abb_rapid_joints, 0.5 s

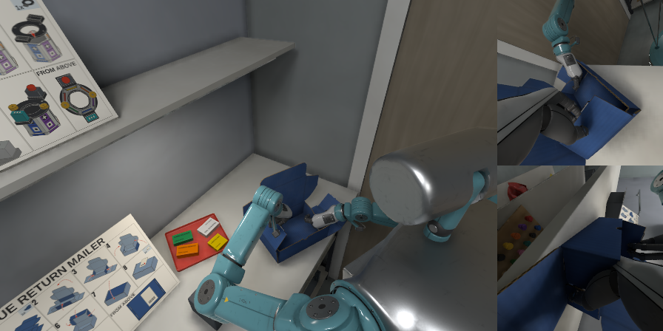R joints 21 34 -39 114 23 -42 -55, 511 -124 25, 79 -11 -61, 9 99 -6, 0, tips 17 37 124, 21 49 125, 6 49 125. L joints 62 27 -54 111 55 -85 -30, 491 74 130, 34 23 -91, -6 97 22, 0, tips 12 -41 123, 22 -54 124, 2 -58 127. Torso joints 270. Base. Camera -23 421 881, 70 -37 -61, -51 -86 -6
T_ROB_R: MoveAbsJ [21.1,34.4,-39.3,114.4,23.2,-41.7,-55.1], vmax, fine, tool0;
T_ROB_R: g_MoveTo 0.0;
T_ROB_R: Set_thumb [16.8,37.3,124.4];
T_ROB_R: Set_index [21.4,49.4,125.4];
T_ROB_R: Set_middle [5.7,49.5,124.7];
T_ROB_L: MoveAbsJ [61.8,27.4,-54.4,110.6,55.5,-84.7,-29.7], vmax, fine, tool0;
T_ROB_L: g_MoveTo 0.1;
T_ROB_L: Set_thumb [12.1,-40.9,123.2];
T_ROB_L: Set_index [21.7,-54.1,124.2];
T_ROB_L: Set_middle [1.9,-57.9,126.5];
Set_torso [270.3];
Set_base [0.0,0.0,0.0];

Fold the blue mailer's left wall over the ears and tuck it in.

T_ROB_R: MoveAbsJ [19.6,34.2,-39.0,113.4,20.5,-38.0,-55.8], vmax, fine, tool0;
T_ROB_R: Set_thumb [25.1,68.0,109.5];
T_ROB_R: Set_index [19.1,33.8,118.0];
T_ROB_R: Set_middle [5.0,41.9,120.6];
T_ROB_L: MoveAbsJ [58.4,33.8,-49.0,111.0,63.8,-78.6,-38.0], vmax, fine, tool0;
T_ROB_L: g_MoveTo 24.3;
T_ROB_L: Set_thumb [13.8,-23.5,123.5];
T_ROB_L: Set_index [21.7,-69.7,125.1];
T_ROB_L: Set_middle [1.8,-70.5,125.6];
Set_base [-0.1,-0.1,0.0];
